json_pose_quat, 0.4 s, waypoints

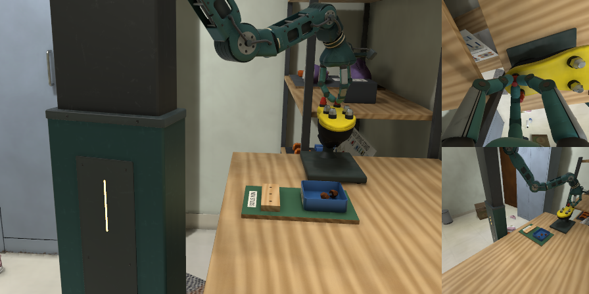R 486 -367 1013, 8 -7 -99, -82 56 -10, 8, tips 0 -13 153, 10 6 152, -11 6 152. Base. Camera -880 -432 1207, 93 28 -25, 29 -96 1
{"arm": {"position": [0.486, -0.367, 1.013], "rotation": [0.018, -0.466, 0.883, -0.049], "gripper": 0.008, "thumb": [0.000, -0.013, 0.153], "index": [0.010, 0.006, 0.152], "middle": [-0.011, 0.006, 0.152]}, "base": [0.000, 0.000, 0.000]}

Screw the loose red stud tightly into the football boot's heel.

{"arm": {"rotation": [0.016, -0.514, 0.856, -0.048], "gripper": 0.013, "thumb": [0.000, -0.016, 0.153], "index": [0.013, 0.007, 0.152], "middle": [-0.013, 0.008, 0.152]}}
